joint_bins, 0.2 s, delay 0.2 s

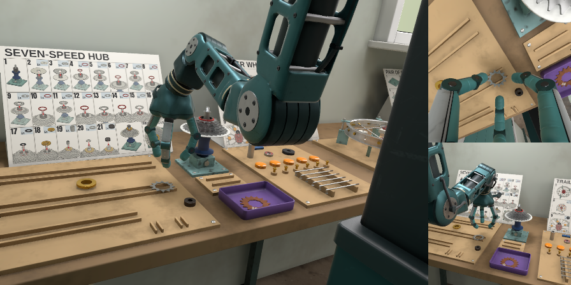R joints 8 5 102 21 -73 147, 468 -18 78, 1 -1 -100, -91 -42 0, 51, tips 0 -34 153, 29 17 153, -29 17 153. Torso joints 776. Base. Camera -198 317 367, 79 -53 -32, -52 -84 11

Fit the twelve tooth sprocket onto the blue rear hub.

125 126 126 128 132 128 90 128 128 128 128 128 128 128 128 128 128 128 128 128
